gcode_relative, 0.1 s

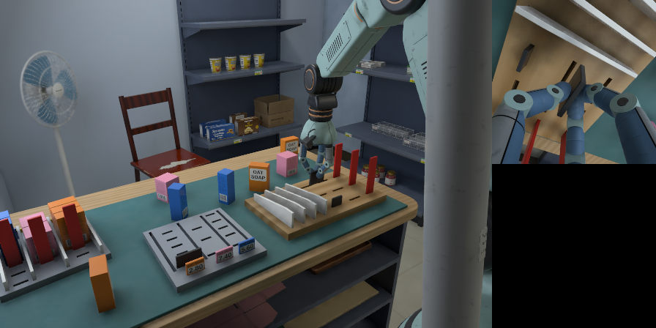R 428 -121 967, 1 0 -100, 100 -6 1, 2, tips 0 -11 147, 6 5 146, -6 5 145. Base. Camera -195 536 1378, 76 -52 -40, -57 -82 -3

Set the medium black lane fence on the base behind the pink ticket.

G91 G1 X-2.2 Y21.0 Z1.9 A0.5 B0.0 C0.0 S5.2
